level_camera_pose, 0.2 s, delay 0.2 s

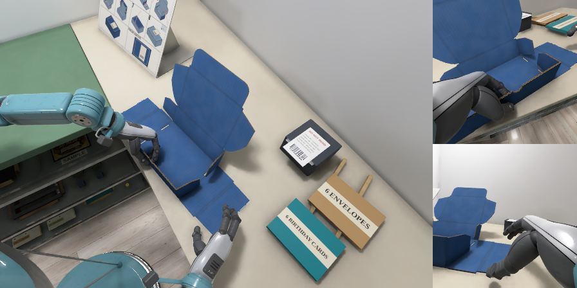R 3 596 131, -6 63 78, 78 -46 43, 78, tips 16 0 125, 21 93 126, 4 93 125. L -183 622 308, 7 89 -45, -77 -24 -59, 0, tips 18 -39 123, 25 -51 123, 4 -52 123. Base. Camera 644, 2 86 51, 100 -2 0
R501649283494563578578454543078t500500500i500500500m500500500 L454655327507589455423476441000t500500500i500500500m500500500 B500500500

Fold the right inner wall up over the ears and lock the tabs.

R503652278497557582586459532078t501500500i500499499 L453660326505589455423475442000t501472487i495513494m500505498
